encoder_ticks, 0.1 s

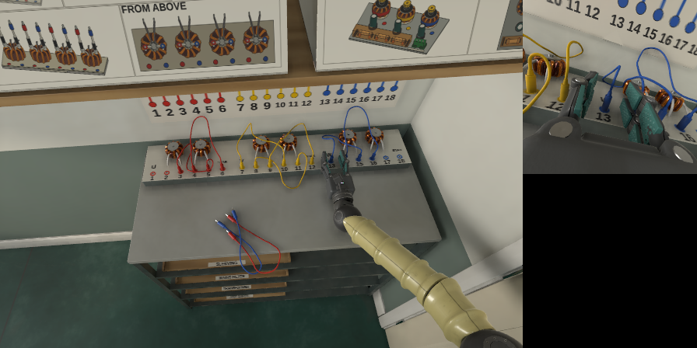R joints 95 54 58 94 -47 36 143, 975 -327 69, 96 27 0, 27 -96 0, 50. Torso joints 588. Base. Camera 302 -233 965, 53 13 -84, 20 -98 -3
3127,2666,2711,3119,1519,2453,3677,50,588,0,0,2048

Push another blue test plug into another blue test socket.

3141,2695,2702,3159,1529,2457,3654,50,589,0,0,2048
